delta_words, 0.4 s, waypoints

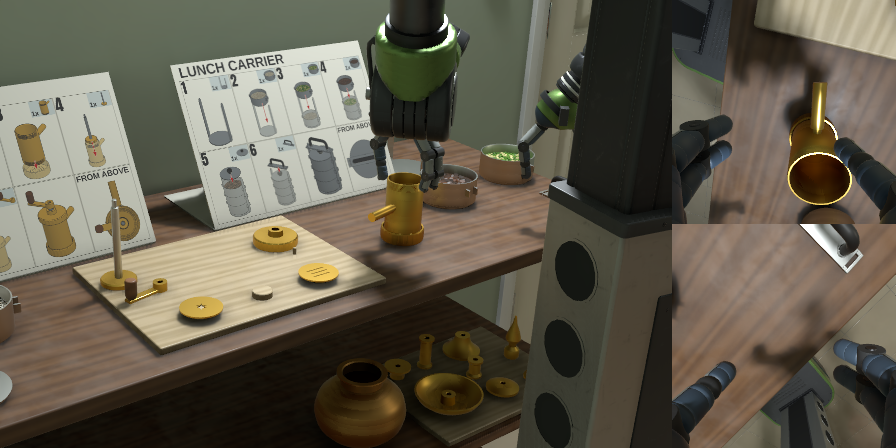R 415 596 1635, 0 100 -1, 99 0 -13, 79, tips 0 -49 146, 12 48 147, -12 48 146. L 135 562 1503, 7 99 -10, -70 12 70, 83, tips 0 50 146, 12 -50 147, -12 -50 147. Base. Camera 700, 1 40 92, 100 -4 0

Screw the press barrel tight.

R right 0 open 1t500500500i500500500m500500501 L right 4 down 33 away 59 tipaway 5 ccw 15 tipleft 5 close 3t500499500i500501500m500502500 B500500500
